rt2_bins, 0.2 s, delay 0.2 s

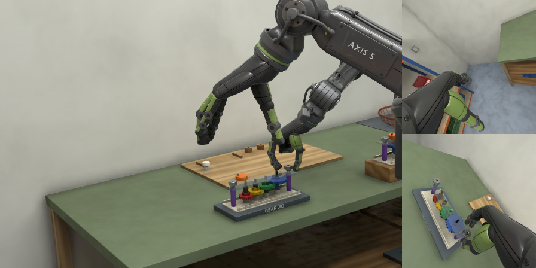R 403 -216 942, 0 0 -100, 99 -16 0, 35, tips 15 22 124, 24 72 126, 6 72 126, -10 40 66, -22 40 59. L 312 475 1224, 0 0 -100, -100 0 0, 96, tips 15 12 123, 21 -106 124, 4 -106 125, -13 -107 122, -28 -104 102. Base. Camera 6 1472 1517, 34 -90 -26, -94 -34 -6

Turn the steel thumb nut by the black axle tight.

0 131 130 128 128 128 128 163 128 128 128 128 128 128 128 128 128 128 128 128 128 128 128 128 128 128 128 128 128 0 128 128 128 128 128 128 128 128 128 128 128 128 128 128 128 128 128 128
